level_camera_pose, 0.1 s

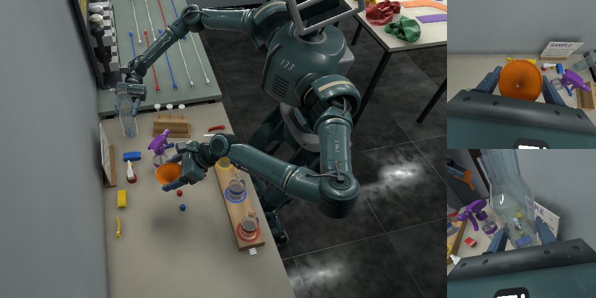R -327 914 903, -9 21 -97, -100 -2 9, 55. L -123 816 559, -75 66 -1, 0 1 100, 79. Base. Camera 1087, 3 78 63, 100 -4 0
R418729476491521403400498509055 L469704390425566499500501600079 B500500500

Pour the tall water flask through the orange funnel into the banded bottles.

R418732476491521403400498509049 L469704390425567499500501600073
